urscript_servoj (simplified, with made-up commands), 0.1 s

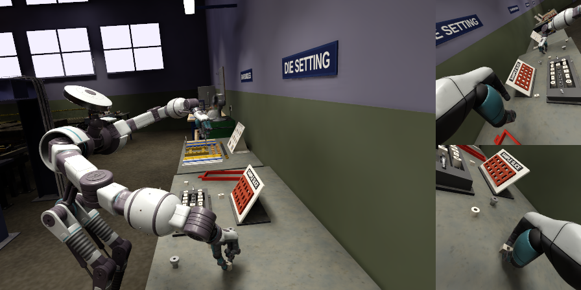R joints 104 42 -78 29 122 -72 -80, 911 -532 877, 3 4 -100, 55 83 5, 0, tips 21 43 153, 24 75 154, 9 54 90. L joints 146 74 -104 113 104 -50 -2, 686 295 1187, 15 -14 -98, -74 64 -20, 15, tips 22 -33 153, 23 -83 155, 9 -54 92. Torso joints 432. Base. Camera 1060 -1370 1497, -17 96 -22, 98 16 -8
right: servoj([1.8230, 0.7375, -1.3664, 0.5003, 2.1347, -1.2567, -1.3915])
right: rq_move(254)
right: set_thumb([0.021, 0.043, 0.153])
right: set_index([0.024, 0.075, 0.154])
right: set_middle([0.009, 0.054, 0.090])
left: servoj([2.5544, 1.2949, -1.8230, 1.9787, 1.8158, -0.8784, -0.0303])
left: rq_move(222)
left: set_thumb([0.022, -0.033, 0.153])
left: set_index([0.023, -0.083, 0.155])
left: set_middle([0.009, -0.054, 0.092])
set_torso([0.432])
set_base([0.000, 0.000, 0.0000])

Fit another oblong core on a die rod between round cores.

right: servoj([1.8229, 0.7380, -1.3664, 0.5012, 2.1347, -1.2562, -1.3912])
right: set_thumb([0.022, 0.056, 0.149])
right: set_index([0.026, 0.063, 0.151])
right: set_middle([0.009, 0.054, 0.087])
left: set_thumb([0.022, -0.032, 0.153])
left: set_index([0.023, -0.082, 0.155])
left: set_middle([0.009, -0.054, 0.093])
set_base([0.000, 0.000, 0.0001])
